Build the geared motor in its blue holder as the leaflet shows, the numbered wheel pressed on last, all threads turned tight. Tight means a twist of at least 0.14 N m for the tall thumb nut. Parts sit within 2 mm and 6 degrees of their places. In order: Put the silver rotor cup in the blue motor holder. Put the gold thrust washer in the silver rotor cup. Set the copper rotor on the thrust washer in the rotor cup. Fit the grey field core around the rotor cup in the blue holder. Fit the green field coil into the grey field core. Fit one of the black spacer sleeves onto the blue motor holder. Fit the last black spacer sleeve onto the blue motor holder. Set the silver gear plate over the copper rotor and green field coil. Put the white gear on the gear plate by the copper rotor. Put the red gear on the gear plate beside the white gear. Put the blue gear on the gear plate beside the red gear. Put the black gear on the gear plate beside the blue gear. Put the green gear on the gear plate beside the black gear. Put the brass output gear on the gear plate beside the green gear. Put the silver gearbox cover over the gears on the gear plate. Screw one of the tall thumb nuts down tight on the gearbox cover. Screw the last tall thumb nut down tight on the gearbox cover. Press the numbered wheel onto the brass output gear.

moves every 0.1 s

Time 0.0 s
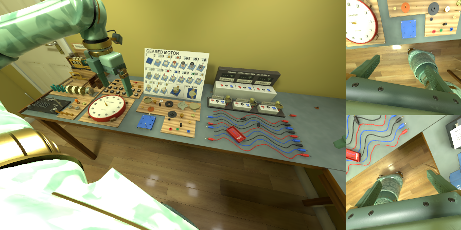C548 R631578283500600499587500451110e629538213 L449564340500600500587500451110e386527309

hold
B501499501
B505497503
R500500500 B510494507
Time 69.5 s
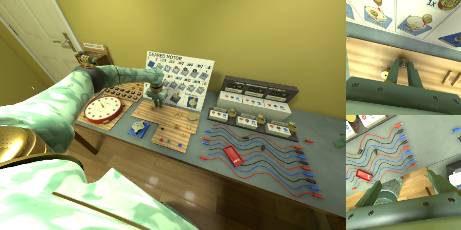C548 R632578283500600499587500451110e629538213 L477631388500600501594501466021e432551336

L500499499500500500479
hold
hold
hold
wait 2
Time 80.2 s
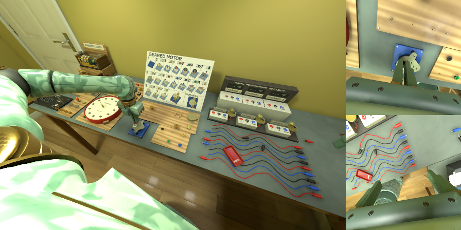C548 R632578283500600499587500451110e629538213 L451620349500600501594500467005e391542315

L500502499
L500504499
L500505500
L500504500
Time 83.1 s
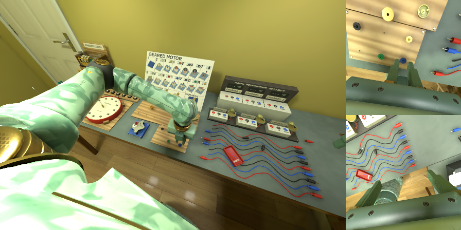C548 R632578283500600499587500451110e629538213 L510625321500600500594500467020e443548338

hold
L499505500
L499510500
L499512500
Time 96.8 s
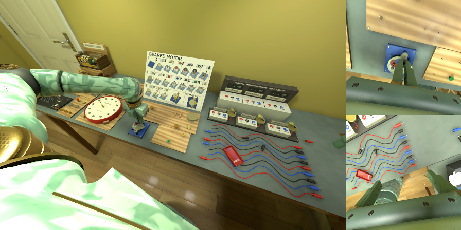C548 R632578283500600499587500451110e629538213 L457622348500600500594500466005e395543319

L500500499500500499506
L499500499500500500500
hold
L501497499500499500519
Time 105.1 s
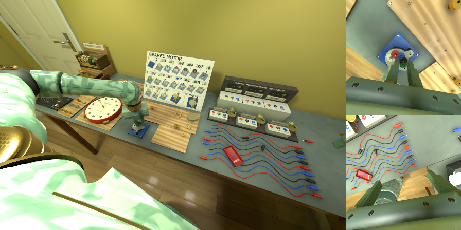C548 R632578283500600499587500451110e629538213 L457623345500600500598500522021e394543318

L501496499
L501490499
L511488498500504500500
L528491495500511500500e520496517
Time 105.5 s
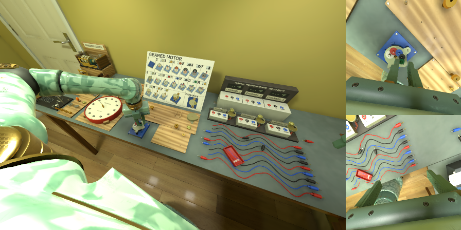C548 R632578283500600499587500451110e630538213 L459620345500600500598500520021e395543319

L544495492500517500495
L552498491500520500500
L556500490500521500500
L556500489500521500500
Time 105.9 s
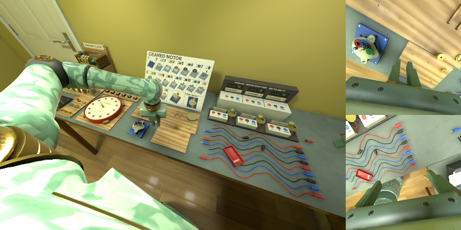C548 R632578283500600499587499451110e629538213 L482619341500600500599500489016e411542330

L556501489500520500500
L556504489500518499500
L553508490500514499500
L549511491
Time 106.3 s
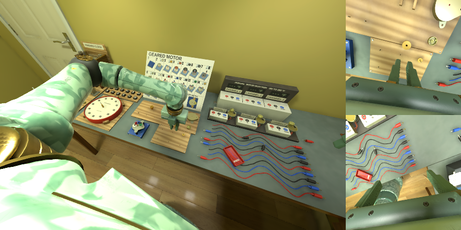C548 R632578283500600499587499451110e629538213 L505621337500600500594500467016e433545337

L539511493
L526509495
L514505498
hold
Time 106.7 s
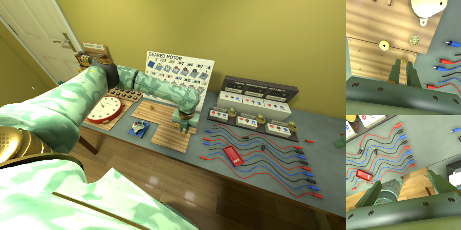C548 R632578283500600499587499451110e629538213 L515625335500600500594500467016e445548338

hold
hold
hold
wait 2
L498500499
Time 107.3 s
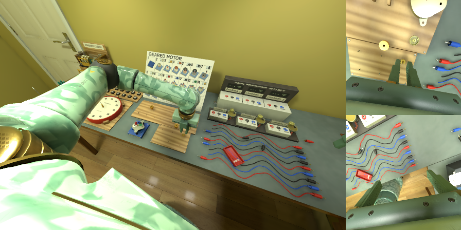C548 R632578283500600499587500451110e629538213 L515625335500600500594500467016e445548338

hold
hold
L500499500
L500500500
L500504500
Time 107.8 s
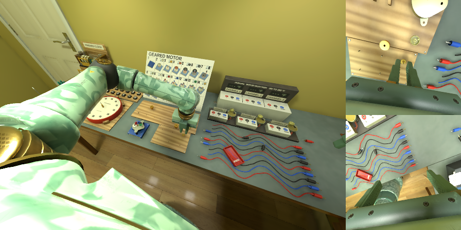C548 R632578283500600499587500451110e629538213 L514625335500600500594500467016e445548338

L500508500
L500509500
L500507500
L500505499
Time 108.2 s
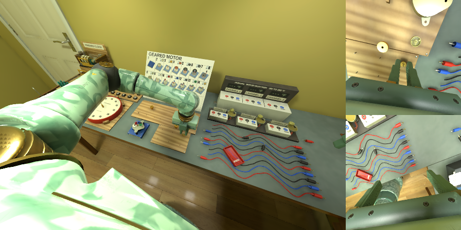C548 R632578283500600499587500451110e629538213 L514628335500600500594500467016e445550338

hold
L500501500
L500500500500500500484
hold
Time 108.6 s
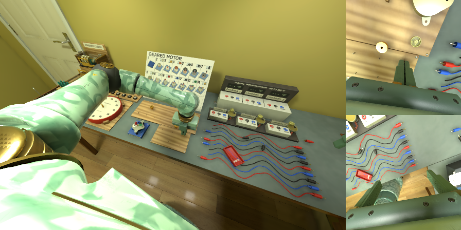C548 R632578283500600499587500451110e629538213 L514629335500600500594500467001e446550338

hold
hold
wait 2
L499494500
L498487500
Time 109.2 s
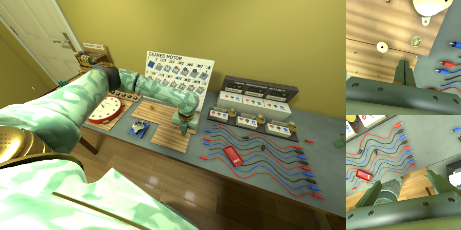C548 R632578283500600499587500451110e629538213 L514628335500600500594500467001e445550338

L493477501
L485471502
L471473504
L459480506
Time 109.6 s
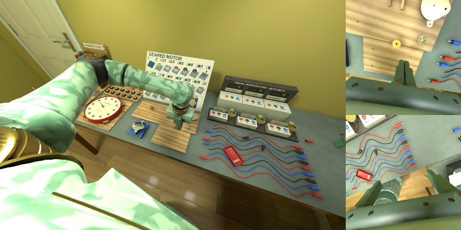C548 R632578283500600499587500451110e629538213 L506617336501600500594499467001e438544338

L451489508
L448495508
L447499508
L448500508
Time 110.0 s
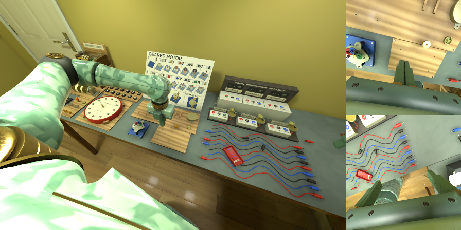C548 R632578283500600499587500451110e629538213 L485615340501600500594499467001e417542333

L448500507
L450500507
L454500507
L460502506
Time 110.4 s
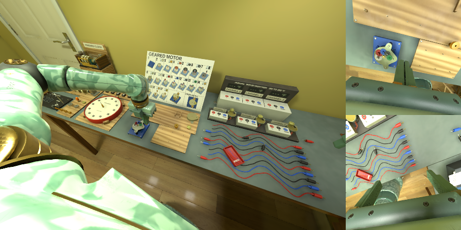C548 R632578283500600499587500451110e629538213 L465615343501600500594499467001e399542322

L474505504
L487508502
L496506501
hold
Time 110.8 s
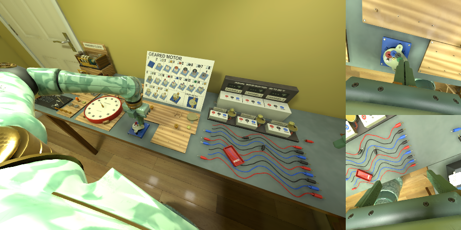C548 R632578283500600499587500451110e629538213 L459618344500600500594500467001e394542318

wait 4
L501500500
hold
hold
L500499499
hold
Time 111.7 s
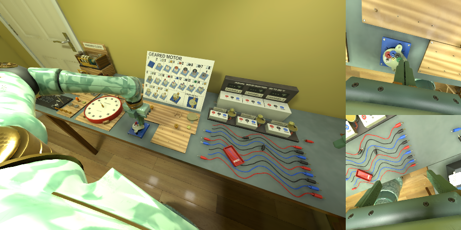C548 R632578283500600499587500451110e629538213 L460618344500600500594500467001e395542319

hold
L500500500
L500501499
L500502499
L500503499
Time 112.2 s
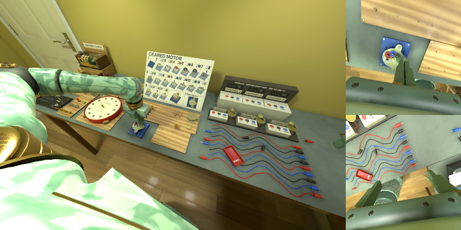C548 R632578283500600499587500451110e629538213 L460618344500600500594500467001e395542319

L500504500
L500505500
L500505500
L500504499
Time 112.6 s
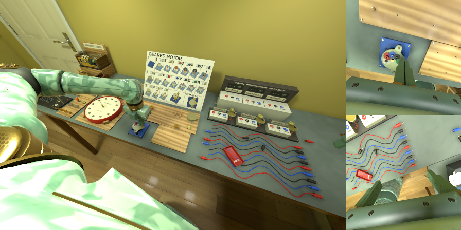C548 R632578283500600499587500451110e629538213 L460621344500600500594500467001e395543319

hold
hold
hold
L499500500500500500510
L499500500500500500508
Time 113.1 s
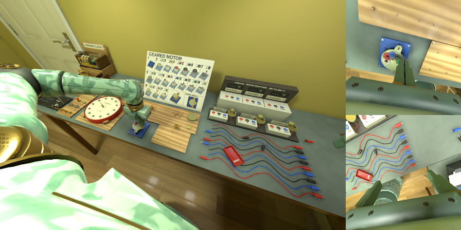C548 R632578283500600499587500451110e629538213 L460621344500600500594500467005e395543319

hold
hold
L500496500
L500491500
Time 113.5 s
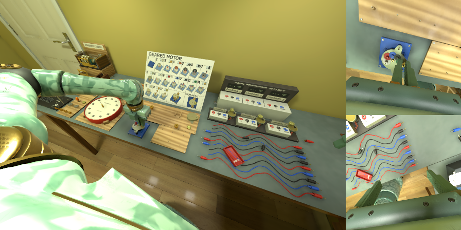C548 R632578283500600499587500451110e629538213 L460621344500600500594500467007e395543319

L508487502
L522488506
L536492511500500500540e532495524
L546496513500500500540
